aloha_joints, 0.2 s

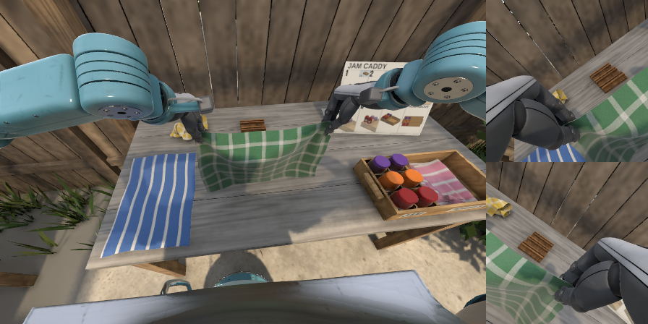R joints 79 70 -61 132 67 -78 64, 438 -240 1102, 0 17 -98, 100 2 0, 0, tips 15 43 123, 22 49 125, 4 44 124. L joints 90 35 -74 129 57 -95 92, 432 71 1103, 0 -17 -98, -100 -2 0, 0, tips 14 -41 124, 21 -52 126, 4 -48 124. Torso joints 346. Base. Camera 129 -6 1394, 60 -5 -80, -8 -100 0
[1.578, 0.608, -1.297, 2.250, 0.994, -1.661, 1.613, 0.00, 0.014, -0.041, 0.124, 0.021, -0.052, 0.126, 0.004, -0.048, 0.124, 1.386, 1.217, -1.070, 2.310, 1.171, -1.353, 1.116, 0.00, 0.015, 0.043, 0.123, 0.022, 0.049, 0.125, 0.004, 0.044, 0.124, 0.346, 0.000, 0.000, 0.000]

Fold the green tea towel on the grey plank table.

[1.578, 0.608, -1.297, 2.250, 0.993, -1.661, 1.614, 0.00, 0.020, -0.075, 0.107, 0.019, -0.027, 0.114, 0.005, -0.038, 0.119, 1.386, 1.217, -1.070, 2.309, 1.172, -1.353, 1.117, 0.01, 0.019, 0.074, 0.107, 0.018, 0.025, 0.112, 0.005, 0.036, 0.118, 0.346, 0.000, 0.000, 0.000]
